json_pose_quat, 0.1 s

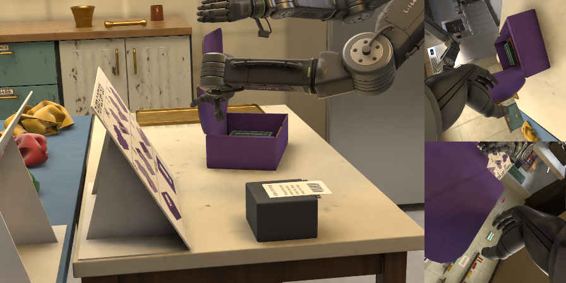R 653 -24 345, 100 2 -7, -2 100 0, 48, tips 13 9 105, 18 69 105, 3 69 105, -10 70 102, -23 71 91. L 604 189 174, 73 -49 -47, 56 83 0, 48, tips 13 -9 105, 18 -70 106, 3 -70 105, -10 -70 102, -23 -72 92. Base. Camera 214 1699 497, 23 -94 -26, -97 -23 -3
{"right": {"position": [0.653, -0.024, 0.345], "rotation": [0.683, -0.006, 0.731, 0.006], "gripper": 0.048, "thumb": [0.013, 0.009, 0.105], "index": [0.018, 0.069, 0.105], "middle": [0.003, 0.069, 0.105], "ring": [-0.010, 0.070, 0.102], "little": [-0.023, 0.071, 0.091]}, "left": {"position": [0.604, 0.189, 0.174], "rotation": [0.492, 0.250, 0.820, -0.151], "gripper": 0.048, "thumb": [0.013, -0.009, 0.105], "index": [0.018, -0.070, 0.106], "middle": [0.003, -0.070, 0.105], "ring": [-0.010, -0.070, 0.102], "little": [-0.023, -0.072, 0.092]}, "base": [0.000, 0.000, 0.000]}

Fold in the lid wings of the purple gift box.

{"right": {"position": [0.650, -0.024, 0.328], "index": [0.018, 0.070, 0.105], "ring": [-0.010, 0.071, 0.102], "little": [-0.023, 0.072, 0.092]}, "left": {"gripper": 0.049}}
